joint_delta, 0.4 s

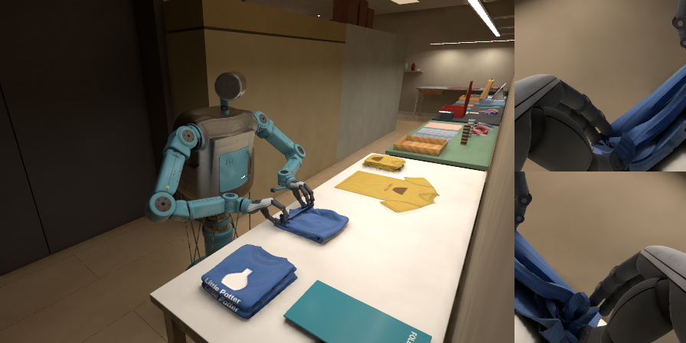R joints 41 49 -78 124 -52 -54 96, 493 -102 837, 72 26 -64, 61 22 76, 24, tips 15 27 125, 21 66 125, 4 66 125. L joints 41 45 -75 121 -50 -48 93, 505 74 837, 70 -31 -65, -59 27 -76, 24, tips 15 -27 125, 21 -66 125, 4 -67 125. Torso joints 229. Base. Camera 1077 -961 1413, -60 73 -34, 78 63 -1

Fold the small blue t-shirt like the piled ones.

R481513497526485487495501t500500500i500500500m500500500 L481514499528488487495499t500501500i500500500m500499500
